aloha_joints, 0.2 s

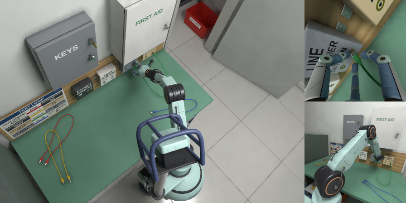R joints 22 35 97 -58 -27 -135, 679 -192 134, 84 4 -54, -54 -1 -84, 32, tips 0 -24 147, 21 12 147, -21 12 147. Torso joints 264. Base. Camera -104 521 1677, 28 -37 -89, -61 -78 13
[0.391, 0.610, 1.684, -1.015, -0.469, -2.363, 0.22, 0.000, -0.024, 0.147, 0.021, 0.012, 0.147, -0.021, 0.012, 0.147, 0.264, 0.000, 0.000, 0.000]

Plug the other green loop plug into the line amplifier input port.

[0.404, 0.633, 1.746, -0.786, -0.622, -2.599, 0.22, 0.000, -0.023, 0.146, 0.020, 0.012, 0.147, -0.020, 0.012, 0.147, 0.264, 0.000, 0.000, 0.000]
